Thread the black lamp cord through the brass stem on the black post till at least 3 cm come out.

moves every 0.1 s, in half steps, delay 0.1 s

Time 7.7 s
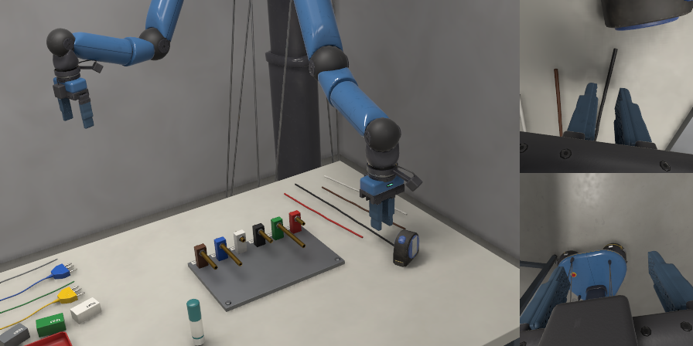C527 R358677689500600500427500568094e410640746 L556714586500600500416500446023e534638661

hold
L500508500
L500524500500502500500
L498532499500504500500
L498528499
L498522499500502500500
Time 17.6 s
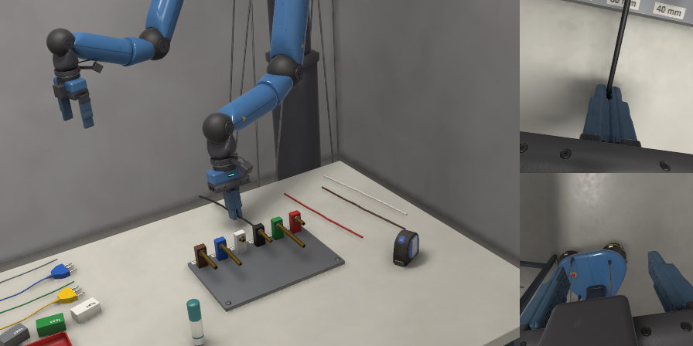C527 R358677689500600500427500568094e410640746 L470716609509598484412500453004e507649686

L522492463511500506500
L520490461511500506500
L520490462511500506500
L520490462511498506500
L522490463511498506500
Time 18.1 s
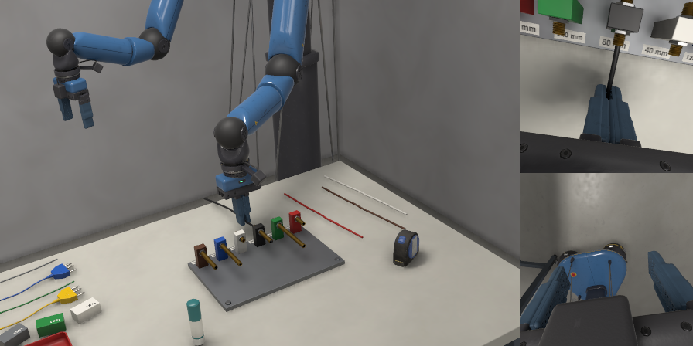C527 R358677689500600500427500568094e410640746 L476714598503600495412500452004e506645674

L518490466509500505500
L517492470507500505500
L510496482505500504500
hold
L500500500
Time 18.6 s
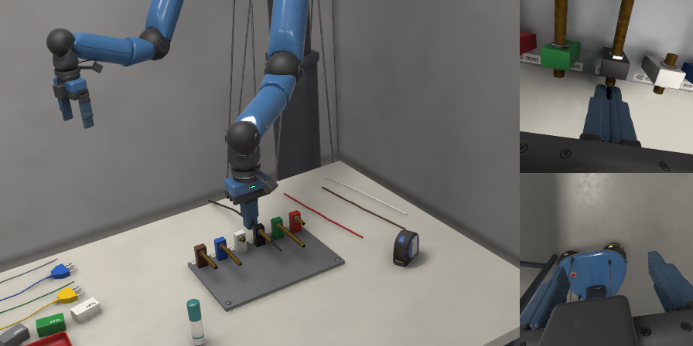C527 R358677689500600500427500568094e410640746 L479713592499600501412500452004e506641667

hold
L500500500500500500514
hold
hold
hold
hold
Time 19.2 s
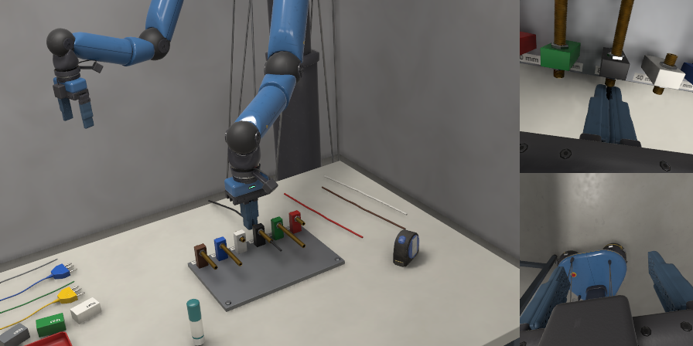C527 R358677689500600500427500568094e410640746 L479713592499600500412500452004e506641666

hold
L499496502500500500530
L499480504
L495462507500500500528
L493442513
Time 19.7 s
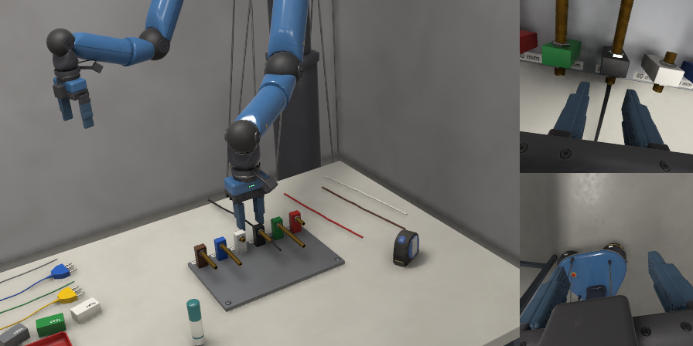C527 R358677689500600500427500568094e410640746 L479710593499600500412500452054e506642668

L491430520
L486428529
L482432534
L483444530
L488460523
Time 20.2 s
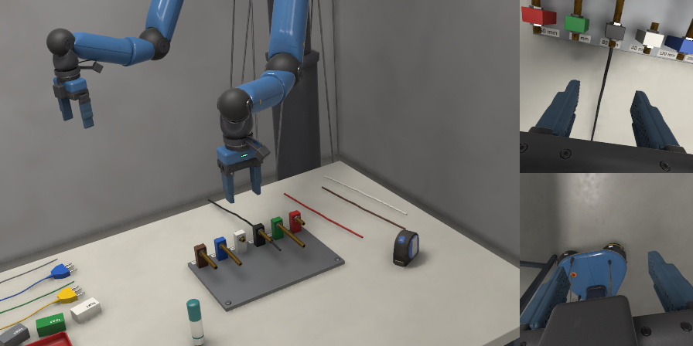C527 R358677689500600500427500568094e410640746 L475692599499600500412499452060e506644673

L493478513
hold
hold
hold
hold
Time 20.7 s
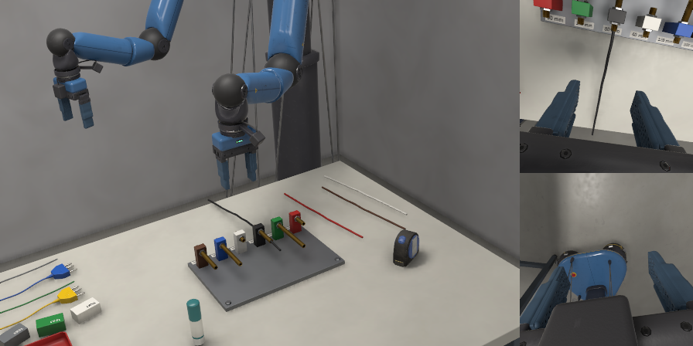C527 R358677689500600500427500568094e410640746 L474688602499600500412500452060e505644673

hold
hold
hold
hold
hold
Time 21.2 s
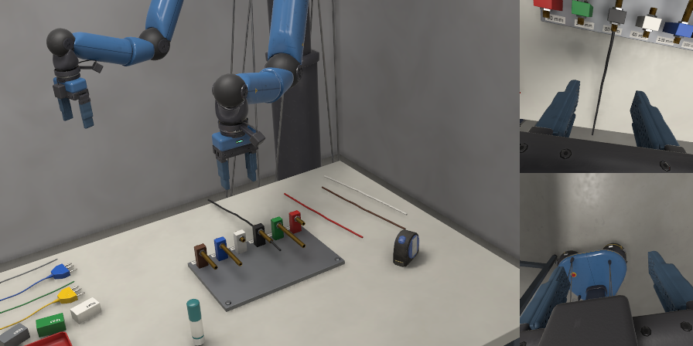C527 R358677689500600500427500568094e410640746 L474688602499600501412500452060e505644673

hold
hold
hold
hold
hold
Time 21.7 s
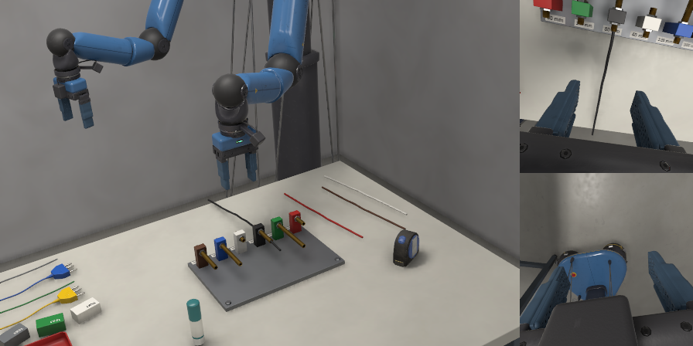C527 R358677689500600500427500568094e410640746 L474688602499600501412500452060e505644673

done
